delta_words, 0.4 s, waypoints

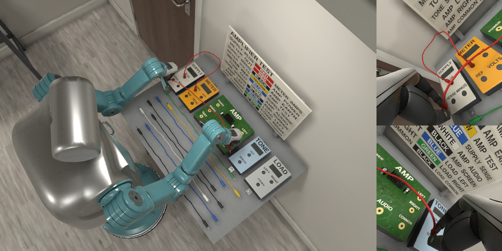R 174 1200 378, -2 98 -21, 90 11 42, 0, tips 15 36 124, 16 58 126, 6 45 64. L -96 1200 698, -20 98 5, -67 -10 -74, 0, tips 15 -37 124, 16 -59 126, 7 -45 64. Base. Camera 1348, 0 93 36, 100 0 0

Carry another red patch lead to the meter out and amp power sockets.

R right 25 up 18 away 62 tipaway 13 cw 6 tipleft 9t501513496i502487495m500500499 L right 41 up 18 away 5 tipnear 13 ccw 6 tipright 9t501495498i501506498m500500500 B500500500
